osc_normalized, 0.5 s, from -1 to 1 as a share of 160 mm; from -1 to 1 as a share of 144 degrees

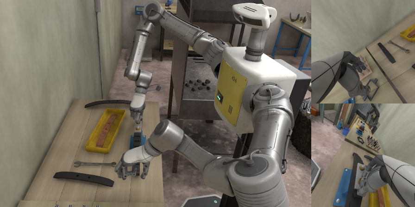R 457 -255 151, 0 0 -100, 48 88 0, 2, tips 18 38 121, 19 63 122, 7 49 68, -11 46 60. L 541 195 234, 0 0 -100, -98 18 0, 50, tips 13 -17 134, 26 -84 135, 7 -84 135, -11 -44 72. Base. Camera 624 850 939, -19 -83 -52, -98 19 5

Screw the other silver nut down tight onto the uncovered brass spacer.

[0.000, 0.000, 0.000, 0.001, 0.003, 0.040, 1.00, 0.000, 0.000, 0.000, 0.000, 0.000, 0.000, 0.000, 0.000, 0.000, 0.000, 0.000, 0.000, 0.000, 0.000, 0.000, 0.000, 0.000, 0.000, 0.03, 0.000, 0.000, 0.000, 0.000, 0.000, 0.000, 0.000, 0.000, 0.000, 0.000, 0.000, 0.000, 0.000, 0.000, 0.000]
